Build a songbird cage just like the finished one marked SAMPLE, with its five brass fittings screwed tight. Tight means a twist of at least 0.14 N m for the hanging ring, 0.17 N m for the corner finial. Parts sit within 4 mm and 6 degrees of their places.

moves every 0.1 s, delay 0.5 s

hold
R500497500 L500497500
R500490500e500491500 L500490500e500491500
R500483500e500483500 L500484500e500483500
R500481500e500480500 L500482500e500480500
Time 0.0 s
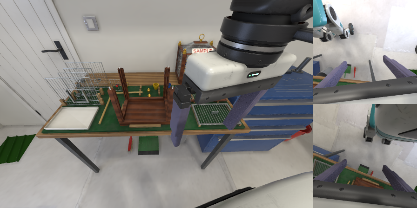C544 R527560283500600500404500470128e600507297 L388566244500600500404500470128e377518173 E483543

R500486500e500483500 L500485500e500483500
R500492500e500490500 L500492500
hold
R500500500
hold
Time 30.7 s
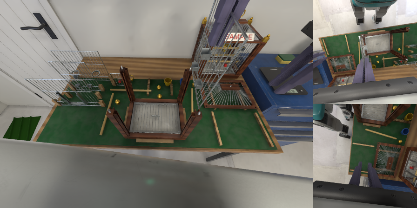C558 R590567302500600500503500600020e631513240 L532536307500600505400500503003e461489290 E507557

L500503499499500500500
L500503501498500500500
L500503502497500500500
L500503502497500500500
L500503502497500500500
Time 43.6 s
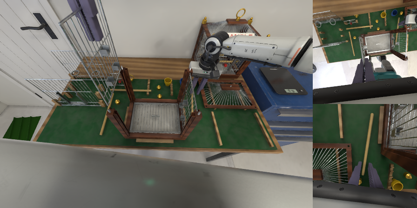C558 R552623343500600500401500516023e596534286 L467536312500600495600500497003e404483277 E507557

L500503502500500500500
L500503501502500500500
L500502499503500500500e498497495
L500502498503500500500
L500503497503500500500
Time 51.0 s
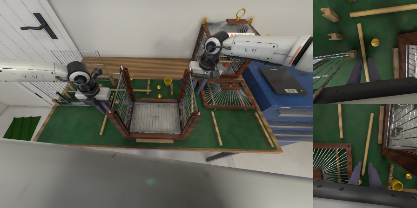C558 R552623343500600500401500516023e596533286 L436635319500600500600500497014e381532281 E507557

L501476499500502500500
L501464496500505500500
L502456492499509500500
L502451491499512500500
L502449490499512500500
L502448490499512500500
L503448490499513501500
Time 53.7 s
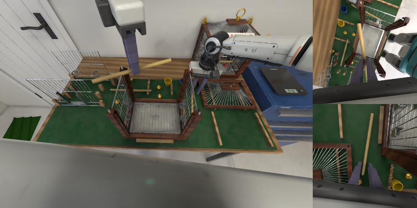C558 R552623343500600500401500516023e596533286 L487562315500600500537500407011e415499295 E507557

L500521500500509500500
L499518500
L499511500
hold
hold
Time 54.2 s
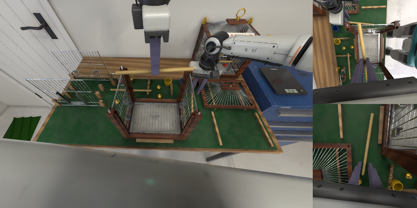C558 R552623343500600500401500516023e596533286 L500566318500600500505500400011e427503301 E507557

hold
R500507500 L500508500
R500516501 L500517500
R500522501 L500527501e499509503
R500523501 L500534501e500511504
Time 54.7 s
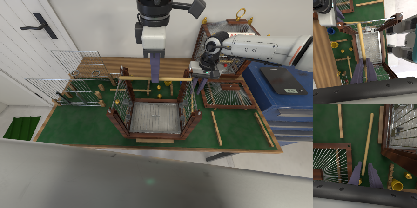C558 R552623343500600500401500516023e596533286 L500574318500600500497500400011e426507302 E507557

R500519500 L501538500
R500513500500500500477 L501539499
R500508500 L500540499
L500539500
L500536500
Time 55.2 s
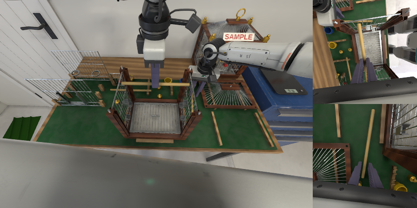C558 R552630343500600500401500516023e595537286 L500582318500600500498500400011e426509303 E507557

R500500500 L500531500
L500523500
L500517500
L500512500
L500509500
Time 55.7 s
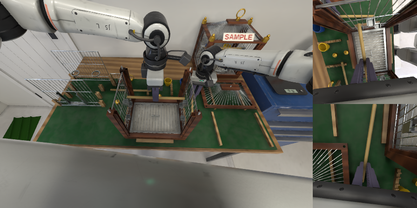C558 R552635343500600500401500516011e593540287 L500604318500600500498500400011e428519306 E507557

L500507500
L500505500500500500512
hold
L500501500
hold
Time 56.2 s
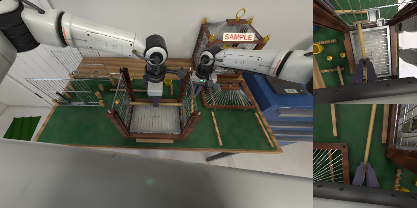C558 R552635343500600500401500516011e593540287 L500615318500600500497500400011e429526307 E507557

hold
hold
hold
hold
R500488500 L500488500
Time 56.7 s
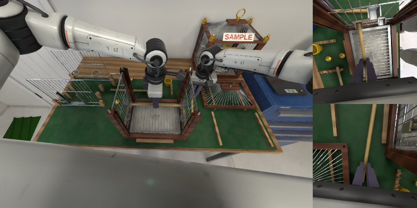C558 R552635343500600500401500516011e593540287 L500617318500600500497500400017e429527307 E507557

R500475500500501500500 L499474501
R500461500500502500500 L493462504e489478495
R500454500500503500500 L486456507e482475492
R499448500500503500500 L482452510500501499500
R500446500499503500500 L481451511
R500446500499504500500 L480450511
R500446500499504500500 L479452512
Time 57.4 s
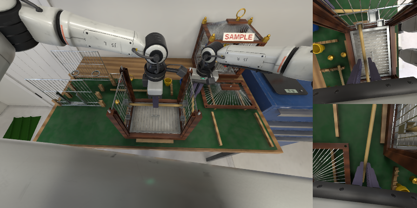C558 R552630343500600500401500516011e594537286 L500611318500600500498500400023e428524307 E507557

R499446498500504499500 L475457517
R498447497500505499500e496472495 L470464523499501500500
R495449492499509500500 L466475530500501499500
R492452486499512500500 L464487534500501498500
R489463478500515500500 L466502533500501499500e487506496
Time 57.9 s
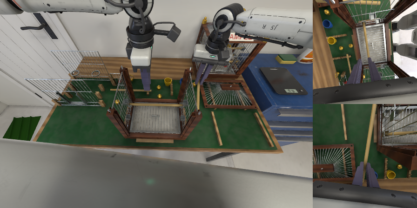C558 R552602344500600500403500522011e597524284 L491585323501600500497500400023e418512302 E507557

R486475473500517500500 L471517529500501499500e490508498
R485487471499518500500 L479533523e491517501
R485495471499518500500 L485545517e493521503
R484500470499518501500 L489551513
R484500470499518501500 L491552511
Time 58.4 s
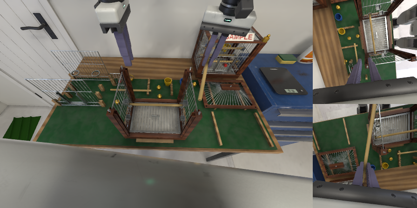C558 R550574340500600500407500536011e596510281 L474568337504600500495500400023e408509297 E507557

R484500470499519501500 L491553510
R483500471500519500500 L491553510
R482501474499518500500e496488495 L492551510
R482501477499518500500 L493547509501501500500
R481501480499518500500 L494536507
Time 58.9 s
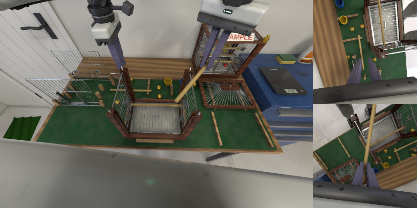C558 R542567324501600501424500565011e599503276 L463587348505600499494499400023e404519298 E507557

R480501483500518501500 L496524505
R479502487500519501500 L498512503
R478503490500519500500
R478503492500518500500
R478503494500517501500 L500500500
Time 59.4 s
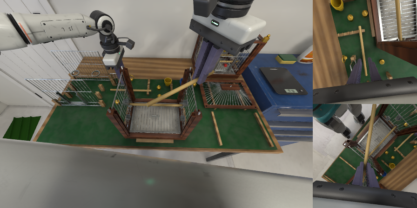C558 R533567309501600500451500587011e598497273 L458615354504600499494499400023e405532300 E507557

R481504495500515501500
R484506496500513501500
R490511497500508500500
R496515499e495501503
R499511500
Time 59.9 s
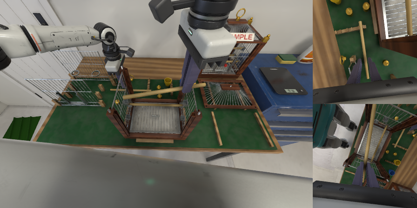C558 R521568302501600500484500599011e590493275 L457621355505600500493500400023e406535301 E507557

R500503500500500501500
hold
hold
R501508500 L500507500500500499500
R501518501 L499515499500501498500
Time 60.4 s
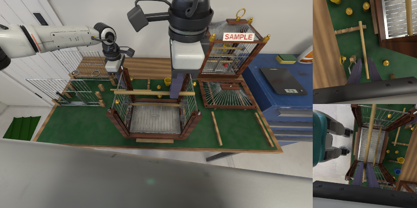C558 R514573301501600500503500600011e584492277 L457621355505600500493500400023e406535301 E507557

R501527501 L499521499
R501533500 L500522500e503507501
R500537500e496513509 L502519500
R500539500e494513510 L502513501500500500477
R500540500 L501508500
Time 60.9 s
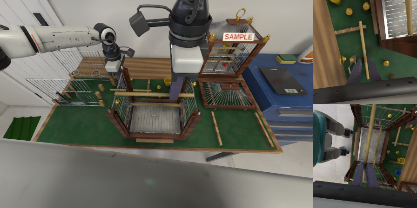C558 R514575301500600500503500600011e584493277 L457622355505600500493500400023e406536301 E507557

R500540500 L500504500
R500535500
R500531500
R500523500
R500517500
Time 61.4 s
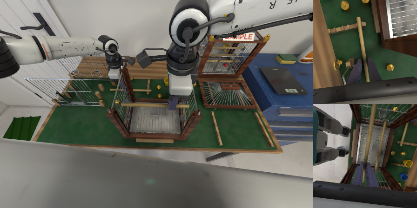C558 R515593301500600500503500600011e582499282 L457632355506600500493500400023e407539301 E507557

R500512500
R500509500
R500506500
R500505500500500500512
hold
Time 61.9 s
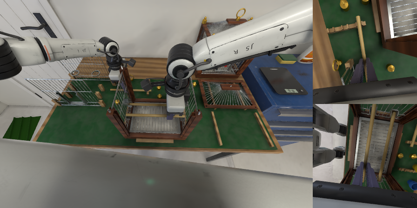C558 R515611301500600500503500600011e579508287 L458633355506600500492500400011e408540301 E507557

R500501500
R500501500
hold
hold
hold
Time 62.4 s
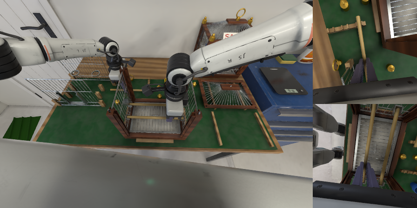C558 R515616301500600500503500600011e579511288 L457633355506600500492500400011e408540301 E507557

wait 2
R500487500 L500489500
R501473500e505483493 L500477499
R504460499e510476488 L501464496
R507452498 L502457492
R509447498 L502452490
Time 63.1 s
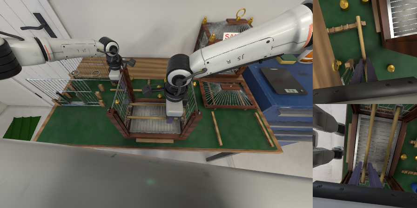C558 R515617301500600500503500600023e578511288 L457633355506600500492500400011e408540301 E507557

R510446498 L502450489
R514448498 L502450490
R521451499 L502450490
R533461501e528488475 L502450490
R544472502 L503450489
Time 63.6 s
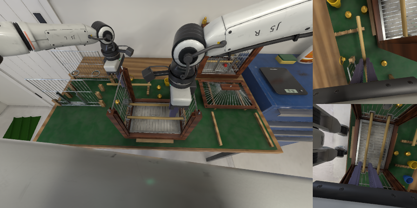C558 R517598300500600500503500600023e583502283 L458617353506600500493501400011e404533300 E507557

R552484503 L506451488
R555491504 L510453486499500501500e504477496
R556495504 L517460481499499502500
R555496503 L526469476
R554496502e528513472 L534481472500499502500
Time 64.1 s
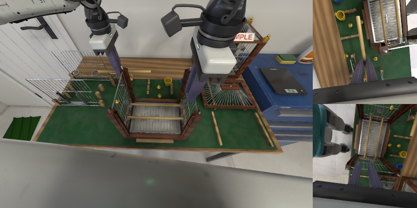C558 R529572300499600500503500600023e596493272 L459589347507600500493501400011e400521296 E507557

R551496502e523511473 L538491471500499502500
R540497502 L540498469500499501500
R527498501 L539500468500498501500
R513499501 L535502465
L530505463499499501500e519491503
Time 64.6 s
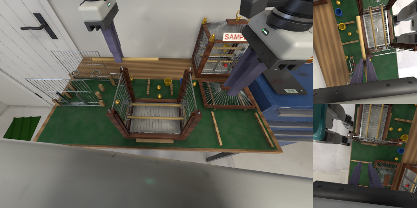C558 R559568302499600500503500600023e617499257 L468568337504600500494500400011e403510295 E507557

L521508468e514492501
R500500500 L514509475e509497501
L508513486
L504515494
L501510498
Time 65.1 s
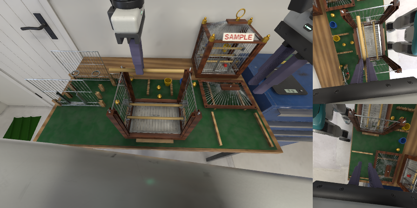C558 R574567302499600500503500600023e625504247 L489567319501600501496501400011e415505298 E507557

hold
hold
L500508501500499501500
L500518501
L500527501
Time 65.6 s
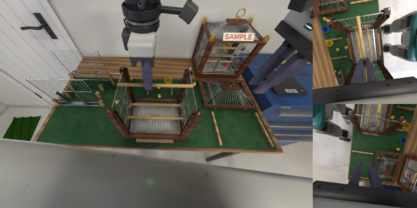C558 R574566302500600500503500600023e625504247 L495573309500600500497500400011e420504299 E507557

L500532501
L500534500
L500532500
L500524500
L500517500
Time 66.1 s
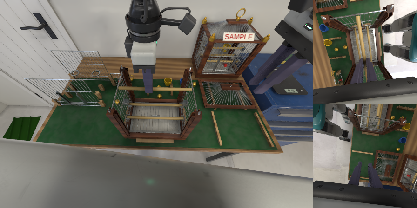C558 R574566302500600500503500600023e625504247 L495579310500600500498500400011e420505300 E507557

L500512500
L500509500
L500507500
L500505500501500500512
hold
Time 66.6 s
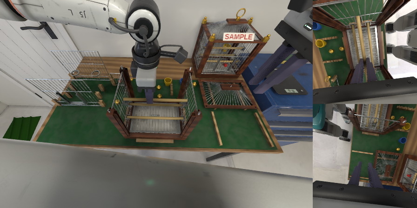C558 R574566302500600500503500600023e625504247 L495595310500600500498500400011e421513303 E507557

L500501500500500500500
Le500496499
hold
R500500500
hold
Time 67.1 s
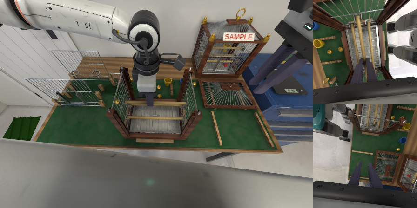C558 R574566302500600500503500600023e625504247 L495599310500600501498501400011e421516304 E507557

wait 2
L499489500
L498477501
L492471506
L485471512
L478468519
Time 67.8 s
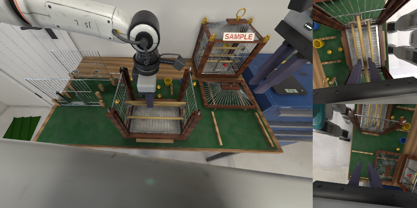C558 R574566302500600500503500600023e625504247 L495599310500600500498500400023e422514304 E507557

L473466523500500500500
L469466525
L467469527
L465475529
L463481531501500501500e483497490
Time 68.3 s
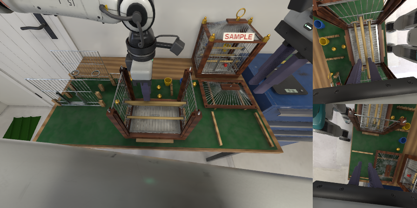C558 R574566302500600500503500600023e625504247 L491588312500600501498501400023e417510301 E507557

L461489533e484500491
L460495534e486504493
L459501534
L460503534501500500500
L460504533
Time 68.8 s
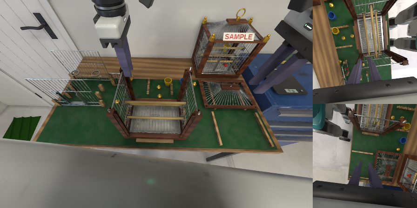C558 R574566302500600500503500600023e625504247 L474571326501600500498500400023e406508295 E507557

L459505533
L460507534
L460509534
L461511533502500501500
L461512533
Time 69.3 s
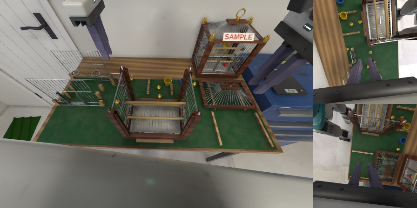C558 R574567302500600500503500600023e625504247 L452568344501600501497501400023e399510292 E507557

L463513532
L466513530
L474511523
L483508515
L492504508
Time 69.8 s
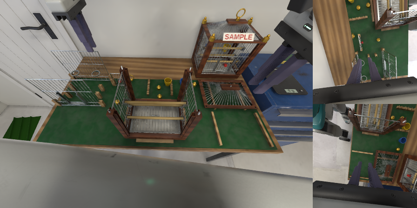C558 R574567302500600500503500600023e625504247 L430572362501600502497502400023e399515294 E507557

hold
hold
hold
L500508501
L500517502
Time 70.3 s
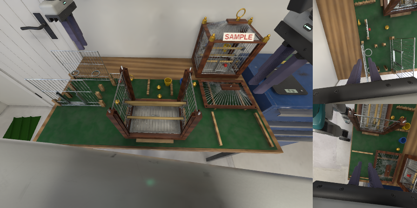C558 R574567302500600500503500600023e625504247 L414578376501600502498502400023e407520300 E507557

L500525501
L500527501
L500528501
L501527501
L501522501
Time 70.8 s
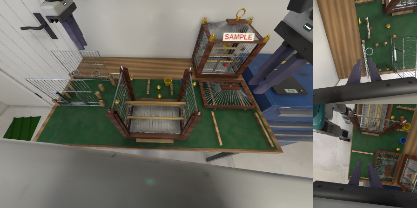C558 R574567302500600500503500600023e625504247 L414580377500600503497503400023e408521300 E507557

L500515501500500500477
L500508501
L500503500
hold
hold
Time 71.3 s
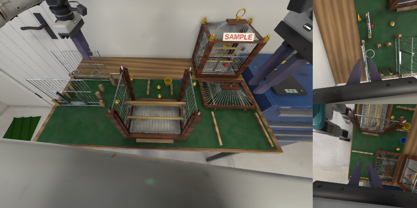C558 R574567302500600500503500600023e625504247 L414594377500600503498503400023e406527300 E507557

L500500500
hold
hold
hold
L500488500
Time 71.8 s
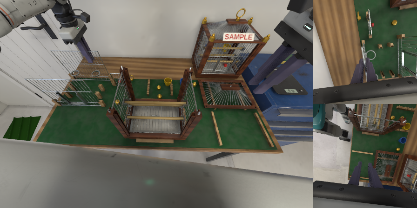C558 R574567302500600500503500600023e625504247 L414599377500600503497503400004e406529301 E507557

L500476500
L501467500
L503464499
L509462497e504480498
L518461494e503477496
L524459491
L528457490
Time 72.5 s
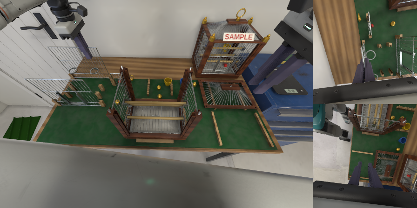C558 R574567302500600500503500600023e625504247 L414592377500600503498503400003e407527300 E507557

L531456490
L533457489499500501500
L536460488
L538464488
L541469488
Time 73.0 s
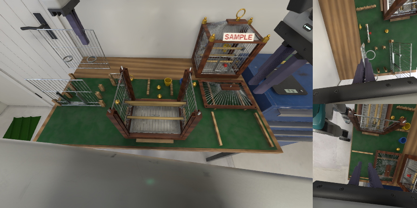C558 R574567302500600500503500600023e625504247 L422571374500600503498503400003e408516299 E507557

L544473487
L547478486499501501500
L549482486
L551485486
L550486486
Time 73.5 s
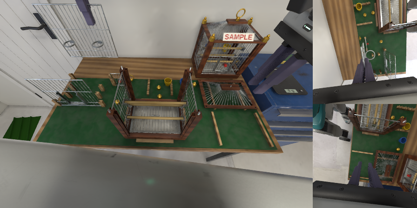C558 R574567302500600500503500600023e625504247 L441550368499600502498502400003e417506299 E507557

L549487484500500501500
L549488482
L549490479
L547491475
L545492471499500501500
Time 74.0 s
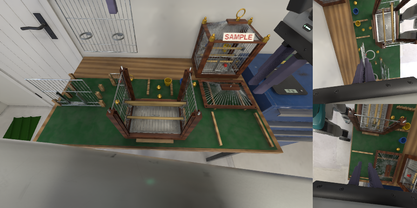C558 R574567302500600500503500600023e625504247 L468539361498600502497502400003e431499300 E507557

L543493469
L542495468e521492490
L538496469e519492490
L529499475e516495494
L521502482
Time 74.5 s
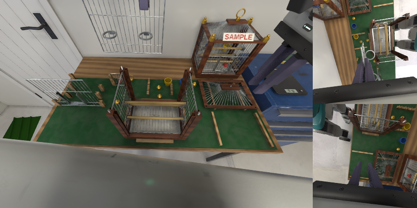C558 R574567302500600500503500600023e625504247 L494534349497600501497501400003e448496298 E507557

L512509490499500500500
L504513496
L500510500
hold
hold
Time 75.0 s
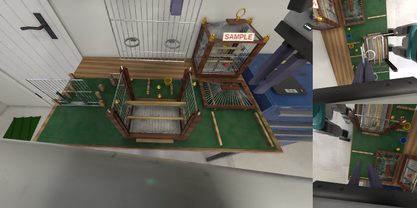C558 R574566302500600500503500600023e625504247 L514532334496600501497501400003e459492293 E507557

hold
L500501500500500501500
L499503500500500502500
L499504499
L499504499
L500504500499501501500
